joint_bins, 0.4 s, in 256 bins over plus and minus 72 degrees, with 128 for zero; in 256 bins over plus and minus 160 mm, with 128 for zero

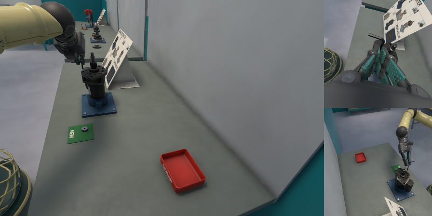R joints 129 69 61 115 -46 -49 -39, 682 -228 246, 25 73 -64, 94 -33 -1, 5. Torso joints 480. Base. Camera 608 -959 464, 47 70 -53, 86 -50 9

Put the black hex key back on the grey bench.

127 113 130 109 128 85 98 0 128 128 128 128
